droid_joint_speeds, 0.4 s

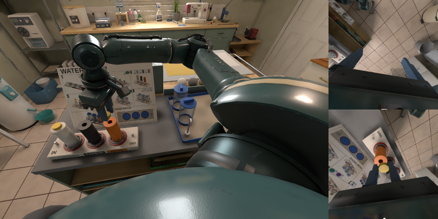R joints 89 40 -80 113 89 -93 38, 428 -119 1090, 11 8 -99, -57 82 1, 29. L joints 140 84 -111 111 -74 115 -150, 330 419 1206, 0 0 -100, 0 100 0, 110. Torso joints 474. Base. Head -45 46. Camera 87 -57 1403, 49 -49 -72, -71 -71 0

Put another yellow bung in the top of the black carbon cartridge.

[0.01, -0.61, -0.13, -0.78, -0.11, 0.11, -0.17, 0.79, 0.00, 0.00, 0.00, 0.01, 0.00, 0.00, 0.00, 0.00, 0.002, 0.000, 0.000, 0.000, 0.00, 0.00]
